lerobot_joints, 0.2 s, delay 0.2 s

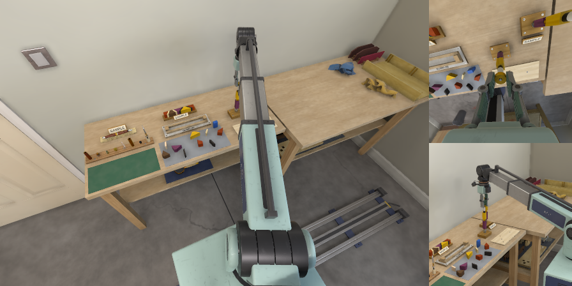R joints 24 98 163 163 0 -98 167, 764 -311 228, 0 0 -100, -18 -98 0, 23. Torso joints 656. Camera 24 141 838, 56 -23 -80, -39 -92 0
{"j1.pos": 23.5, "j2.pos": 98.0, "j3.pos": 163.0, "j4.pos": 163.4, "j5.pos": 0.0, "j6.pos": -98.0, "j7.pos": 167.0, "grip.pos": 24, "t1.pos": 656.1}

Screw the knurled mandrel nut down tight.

{"j1.pos": 23.5, "j2.pos": 98.0, "j3.pos": 163.0, "j4.pos": 163.4, "j5.pos": 0.0, "j6.pos": -98.0, "j7.pos": 167.4, "grip.pos": 35, "t1.pos": 656.1}
